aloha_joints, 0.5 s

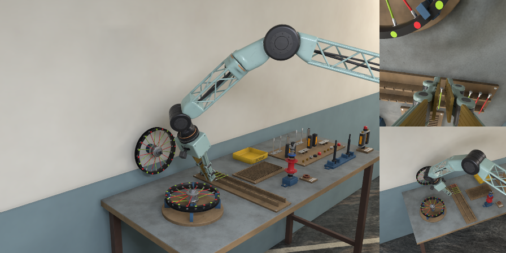R joints 6 70 64 -26 67 -40, 911 -230 61, -32 -38 -87, 76 -66 0, 10. Torso joints 260. Base. Camera 802 1319 733, 12 -95 -28, -99 -12 0
[0.103, 1.221, 1.116, -0.461, 1.161, -0.695, 0.06, 0.260, 0.000, 0.000, 0.000]

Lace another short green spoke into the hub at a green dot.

[0.107, 1.228, 1.122, -0.471, 1.154, -0.699, 0.06, 0.260, 0.000, 0.000, 0.000]
